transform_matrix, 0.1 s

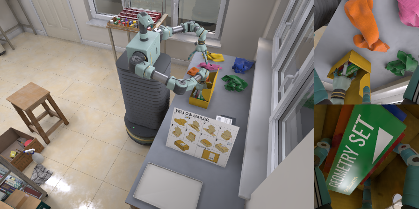R 514 -6 769, 0 0 -100, -100 5 0, 120, tips 0 -78 146, 53 33 149, -53 33 148. L 439 263 939, 10 -11 -99, 29 95 -8, 142, tips 0 102 133, 88 -51 134, -88 -51 134. Base. Camera 650 -1278 2036, -26 61 -75, 93 36 -3
right matrix: -0.052 -0.999 -0.002 0.514 -0.999 0.052 -0.002 -0.006 0.002 0.002 -1.000 0.769; gripper: 0.120; thumb: 0.000 -0.078 0.146; index: 0.053 0.033 0.149; middle: -0.053 0.033 0.148
left matrix: -0.952 0.290 0.101 0.439 0.279 0.954 -0.110 0.263 -0.128 -0.077 -0.989 0.939; gripper: 0.142; thumb: 0.000 0.102 0.133; index: 0.088 -0.051 0.134; middle: -0.088 -0.051 0.134
base: 0.000 0.000 0.000

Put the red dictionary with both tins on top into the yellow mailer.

right matrix: -0.051 -0.999 -0.003 0.515 -0.999 0.051 -0.003 -0.005 0.003 0.003 -1.000 0.769; gripper: 0.124; thumb: 0.000 -0.081 0.145; index: 0.056 0.034 0.149; middle: -0.056 0.034 0.148
left matrix: -0.952 0.290 0.100 0.439 0.279 0.954 -0.110 0.264 -0.128 -0.077 -0.989 0.939
